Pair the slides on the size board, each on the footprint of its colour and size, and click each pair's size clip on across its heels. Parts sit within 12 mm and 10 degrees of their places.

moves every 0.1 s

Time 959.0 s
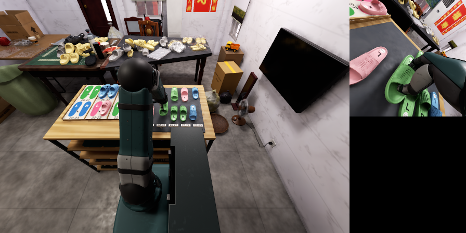C550 R481669411504600500504500600039t515517624i521573625m504568625e476550325 E410550

R501520500
R500517500
R500512500
R500506500
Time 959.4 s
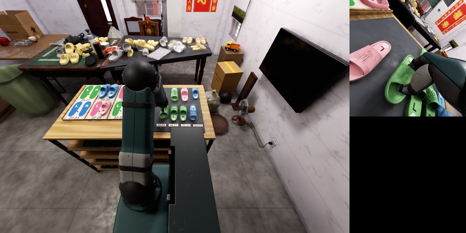C550 R481676411504600500504499600039t515517624i521573625m504568625e477553329 E410550

hold
hold
Rt501506499i500496499m500499499
R500499500t500502500i500499500m500499500
Rt500499500i500501500m500501500
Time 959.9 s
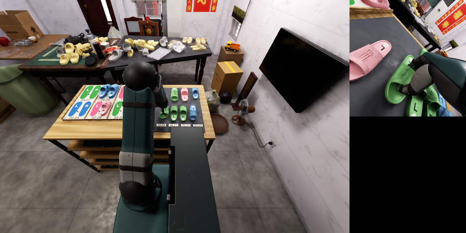C550 R481677411504600500504499600039t515516624i521573625m504567624e477554330 E410550

R500498500t500497500i500503500m500504500
Rt500495500i500505500m500506500
R500498499t500484500i500518500m500521501
R500493499t500484500i500518500m500522501
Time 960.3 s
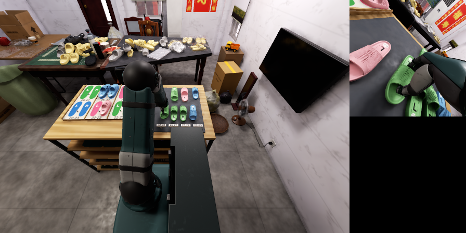C550 R481676411504600501504499600054t515509625i521580626m504576625e477553329 E410550

R499487500499501501500t500491500i500512500
R499478501497505504500t500499500
R498471501495510508500
R497471501492516512500
